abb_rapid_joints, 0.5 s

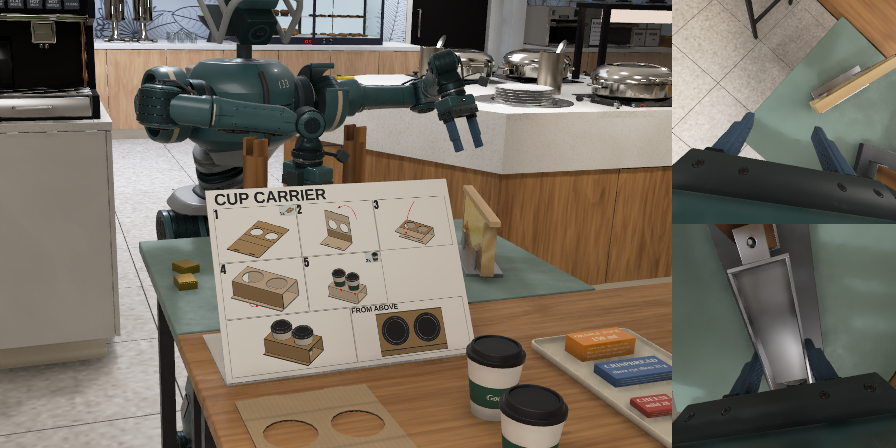R joints 98 23 -99 97 -83 83 -29, 443 -49 102, -1 0 -100, 97 22 -1, 53. L joints 145 93 -121 123 82 -94 -134, 388 433 222, 41 13 -90, 31 -95 1, 80. Torso joints 308. Base. Camera 1907 -880 572, -82 51 -27, 52 85 3
T_ROB_R: MoveAbsJ [98.3,22.5,-99.0,97.1,-82.7,83.4,-29.4], vmax, fine, tool0;
T_ROB_R: g_MoveTo 53.4;
T_ROB_L: MoveAbsJ [144.5,93.3,-120.6,122.8,82.1,-94.1,-133.9], vmax, fine, tool0;
T_ROB_L: g_MoveTo 79.7;
Set_torso [308.2];
Set_base [0.0,0.0,0.0];

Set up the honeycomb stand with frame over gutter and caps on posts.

T_ROB_R: MoveAbsJ [97.4,22.6,-99.6,97.4,-83.6,82.5,-29.1], vmax, fine, tool0;
T_ROB_R: g_MoveTo 40.0;
Set_base [0.1,-0.1,0.0];
